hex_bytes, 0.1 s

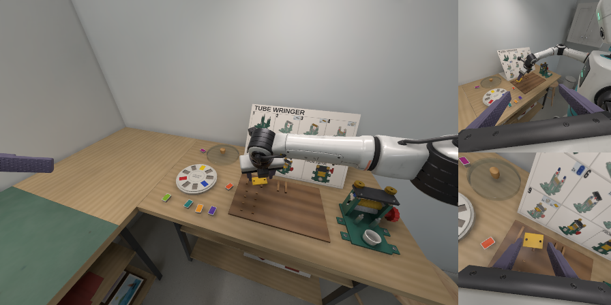R 123 428 433, 16 88 45, 98 -17 -1, 67. L -277 147 134, 86 38 35, 46 -25 -85, 128. Base. Camera 489, 0 58 81, 100 0 0

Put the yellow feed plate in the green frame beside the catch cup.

7EC7F78608078017EA793800800800800800800000800800800
